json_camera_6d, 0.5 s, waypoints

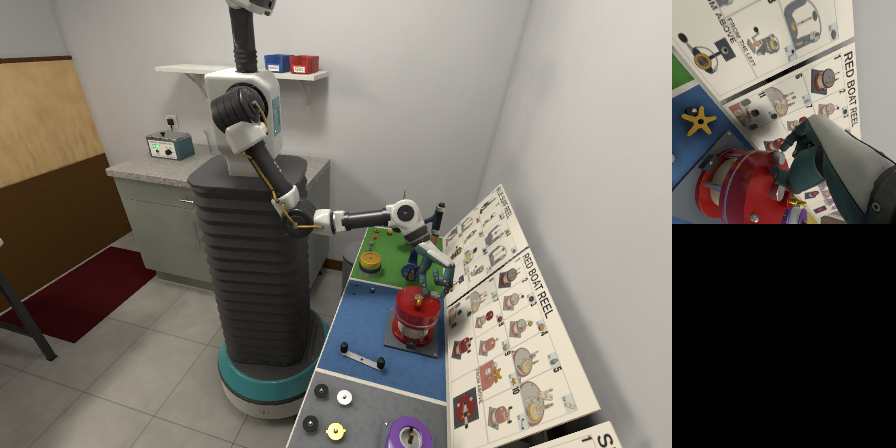R 261 181 841, -14 99 2, 97 14 -19, 15, tips 15 26 124, 15 68 125, 6 44 74, -10 40 66, -22 39 60. Base. Camera 712, 2 -86 -51
{"arm": {"position": [0.261, 0.181, 0.841], "rotation": [0.196, 0.005, 0.981, 0.971, 0.142, -0.194], "gripper": 0.015, "thumb": [0.015, 0.026, 0.124], "index": [0.015, 0.068, 0.125], "middle": [0.006, 0.044, 0.074], "ring": [-0.010, 0.040, 0.066], "little": [-0.022, 0.039, 0.060]}, "base": [0.000, 0.000, 0.000]}

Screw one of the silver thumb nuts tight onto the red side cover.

{"arm": {"position": [0.260, 0.181, 0.841], "rotation": [0.196, 0.005, 0.981, 0.971, 0.142, -0.194], "gripper": 0.000, "thumb": [0.018, 0.056, 0.114], "index": [0.020, 0.036, 0.114], "middle": [0.006, 0.044, 0.071], "ring": [-0.010, 0.040, 0.063], "little": [-0.021, 0.039, 0.057]}, "base": [0.000, 0.000, 0.000]}
